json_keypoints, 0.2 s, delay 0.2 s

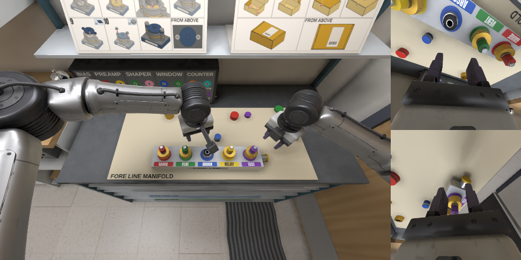R 486 -280 116, 0 1 -100, -81 -59 0, 39. L 495 -5 145, 8 -5 -100, -26 96 -6, 51. Base. Head 0 59. Camera 228 0 604, 52 0 -85, 0 -100 0
{"right": {"points": [486.4, -280.6, 235.7, 509.8, -262.7, 115.7, 462.3, -297.2, 115.7]}, "left": {"points": [486.3, 0.8, 264.5, 486.1, 29.5, 142.7, 504.8, -38.9, 147.3]}, "base": [0.0, 0.0, 0.000], "head": [0.001, 1.024]}

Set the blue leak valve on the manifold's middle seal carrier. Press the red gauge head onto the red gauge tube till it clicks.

{"right": {"points": [524.8, -371.0, 222.0, 533.0, -345.0, 101.9, 516.4, -397.5, 102.0]}, "left": {"points": [536.1, -61.8, 252.8, 527.7, -62.0, 127.9, 591.2, -89.5, 143.9]}, "base": [0.0, 0.2, 0.000], "head": [0.000, 1.024]}
